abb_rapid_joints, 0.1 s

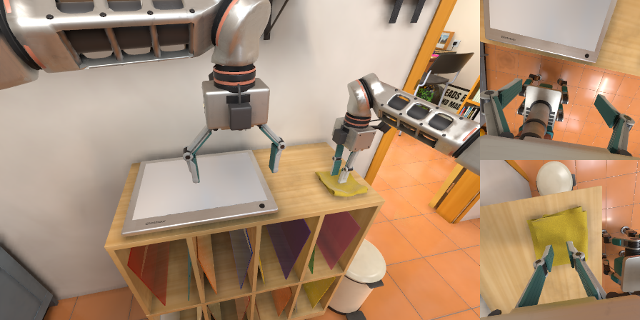R joints 81 50 -68 77 -144 124 68, 631 -441 902, -1 0 -100, -100 -5 1, 30. L joints 119 -2 -93 78 -102 112 -137, 490 -77 1072, 0 0 -100, 0 -100 0, 144. Torso joints 249. Camera 152 -17 1351, 80 -16 -58, -20 -98 0
T_ROB_R: MoveAbsJ [80.8,50.3,-67.6,77.0,-144.3,124.2,67.7], vmax, fine, tool0;
T_ROB_R: g_MoveTo 29.9;
T_ROB_L: MoveAbsJ [118.9,-1.7,-93.2,77.6,-101.6,111.6,-137.4], vmax, fine, tool0;
T_ROB_L: g_MoveTo 144.0;
Set_torso [249.3];

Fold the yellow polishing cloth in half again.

T_ROB_R: MoveAbsJ [77.9,50.1,-66.5,77.3,-144.4,121.4,69.4], vmax, fine, tool0;
T_ROB_L: MoveAbsJ [118.8,-1.6,-93.3,77.6,-101.6,111.6,-137.5], vmax, fine, tool0;
